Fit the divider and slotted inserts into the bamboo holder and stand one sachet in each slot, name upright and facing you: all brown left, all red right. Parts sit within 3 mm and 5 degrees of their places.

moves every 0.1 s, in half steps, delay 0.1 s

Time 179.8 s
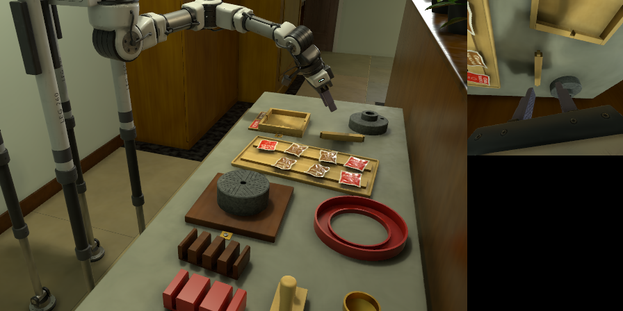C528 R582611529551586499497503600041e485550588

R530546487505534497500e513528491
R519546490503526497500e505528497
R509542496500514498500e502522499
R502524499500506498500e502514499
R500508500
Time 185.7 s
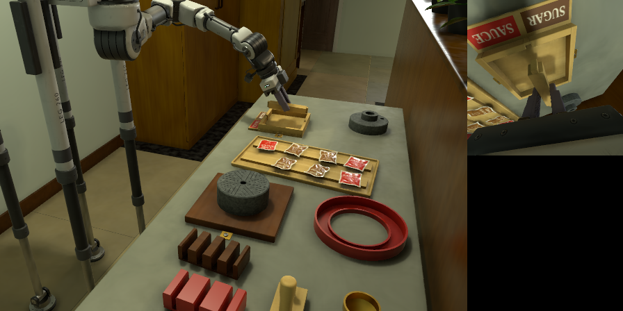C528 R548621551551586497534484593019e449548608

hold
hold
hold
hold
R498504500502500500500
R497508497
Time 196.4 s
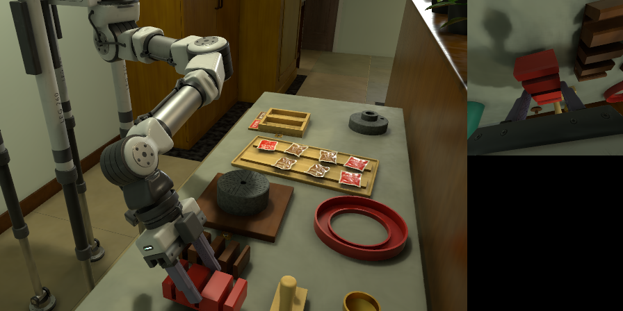C528 R492617363548585479541499591057e490553461

R513402547e527442540
R520416567502498500500e537442559
R527440589e546454578
R530462602504498501500e549466591
R532484609e546478594
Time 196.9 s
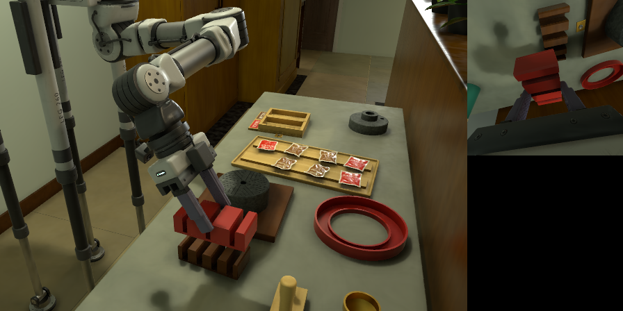C528 R497598382549585480540498592057e501540478

R532494611e542482601
R533500614502498499500e536488602
R533502614e529488604
R534502612504498501500e524490609
R534502612e516490609
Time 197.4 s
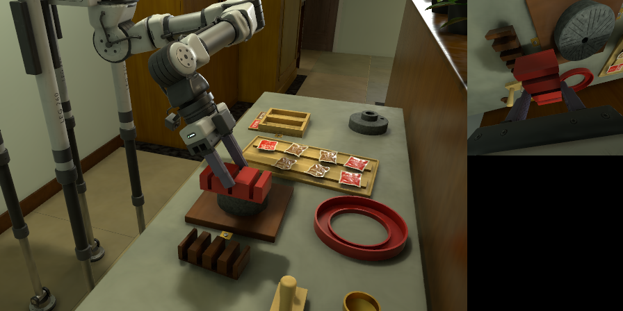C528 R506597412549585482539497592057e510536506

R533502614502498500500e508492614
R533502614502498500500e502496616
R532500611502498500500e493496616
R532500611e483492617
R532500611502498499500e476496618
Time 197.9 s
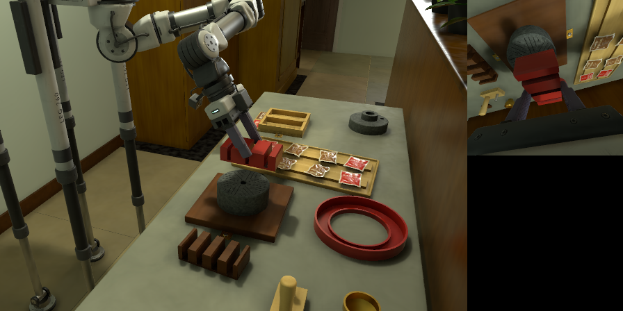C528 R514597441549586484538496593057e510535537

R534500612e466498617
R534500612504498501500
R532500611
R532500611
R532500611502498499500
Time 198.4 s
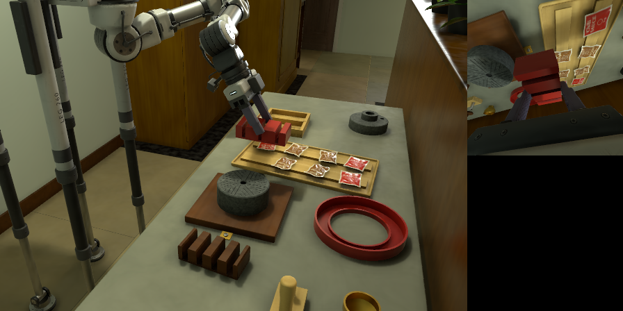C528 R523597471549586486537494593057e498536569

R532500611e423502600
R532500611
R531500613502498500500
R533500614504498501500
R534500612e414508563
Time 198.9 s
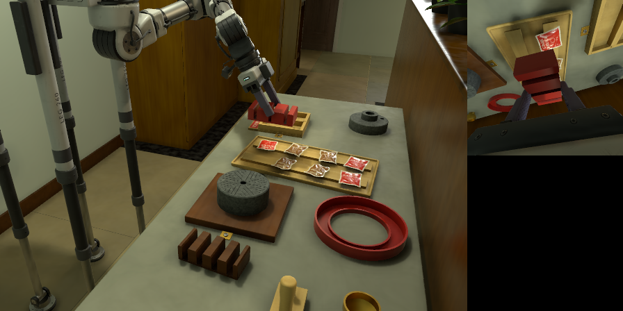C528 R532598500549586488535492593057e476538593

R532498611502498499500e411506558
R530498611e416508547
R532502611502498500500e424514539
R531518607502498500500e434520531
R528536600502498500500e444528527
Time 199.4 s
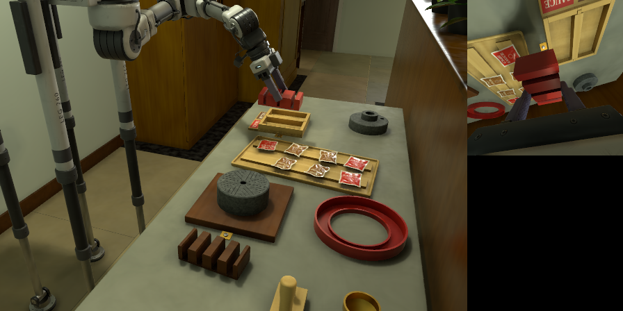C528 R541600532549586490534491594057e455542605

R521562580502498499500e465536516
R515580555
R508576527
R502558509502500500500
R500530500
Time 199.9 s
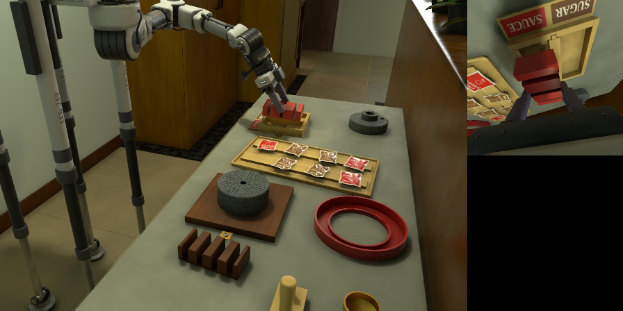C528 R544616542550586491534490594057e450552608

hold
hold
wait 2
R500504500500500502500
R500508500
R500510498
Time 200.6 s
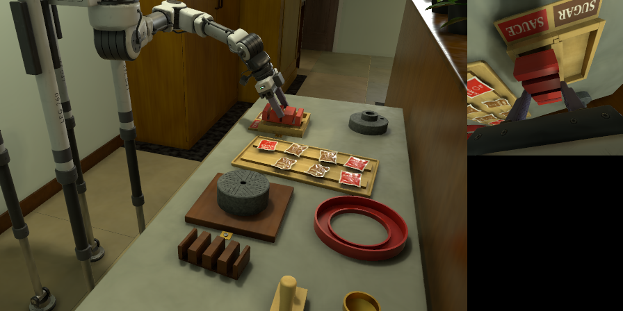C528 R544618542549587492534490594057e451553608

R500508498
R503504495
R504502493
R501502494497500497500
R499504498493500496500
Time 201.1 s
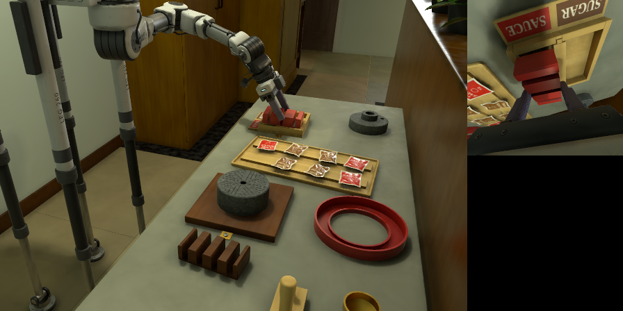C528 R545620541549587491534490594057e451554608

R500506500486500499500
R500508502481500503500
R499512504
R497516503
R498516501
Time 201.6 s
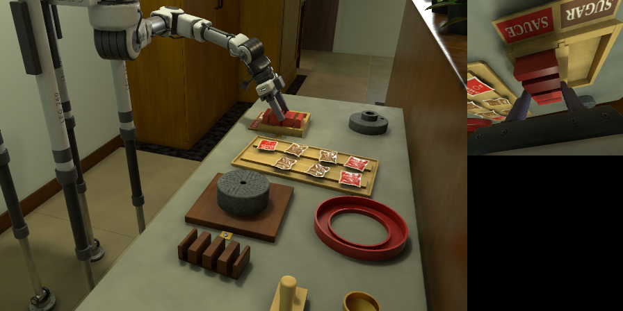C528 R545622541549586483534500594057e447559609

R500516502
R500512502
R500508500
R500504500500500502500
hold
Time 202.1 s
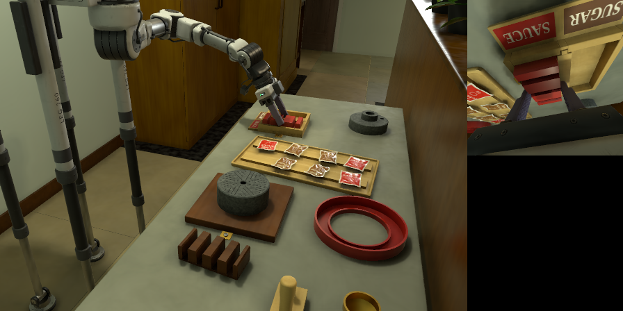C528 R545625542549585482534500594057e447561609

hold
R500504500500500502511
R500502500
hold
R500502500502500500500
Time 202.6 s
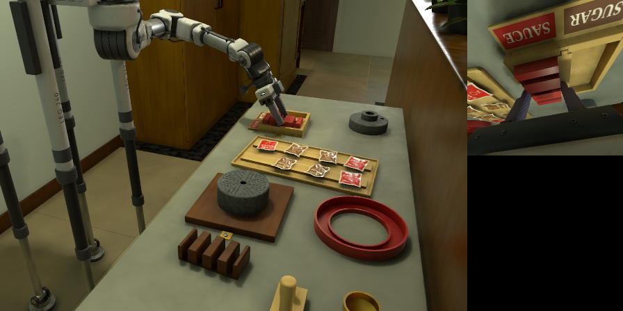C528 R545625542549585482534501594069e447561609

hold
hold
hold
hold
R500474500
R499446498
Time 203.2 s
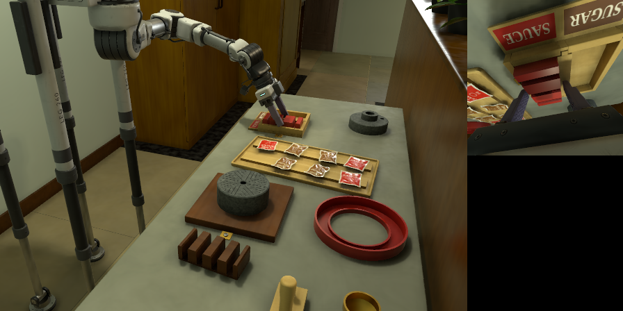C528 R545624542549586483534500594068e447559609

R493422486
R489414468500502500509
R480430439e523452489
R472456417
R465480400500502502500
